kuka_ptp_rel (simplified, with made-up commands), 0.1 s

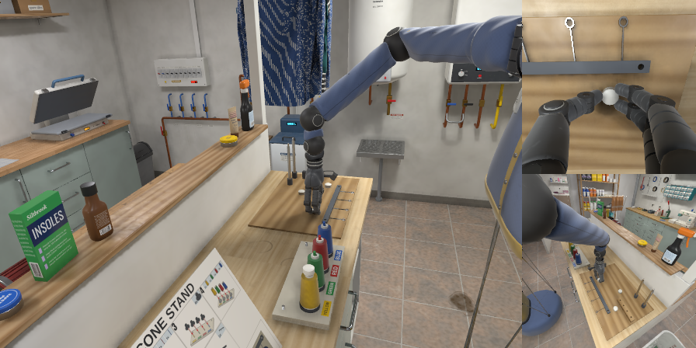R joints 92 59 -123 103 -59 -6 48, 660 -463 898, -1 0 -100, 9 100 0, 19, tips 0 -22 176, 15 18 178, -15 21 178. Torso joints 891. Base. Camera 376 784 1600, 35 -85 -39, -94 -35 -7

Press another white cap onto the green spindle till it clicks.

PTP_REL {A1 1.43, A2 0.26, A3 -0.17, A4 1.60, A5 -0.91, A6 -0.29, A7 0.69}
GRIP(4.3)
SET_torso({t1 1.9})
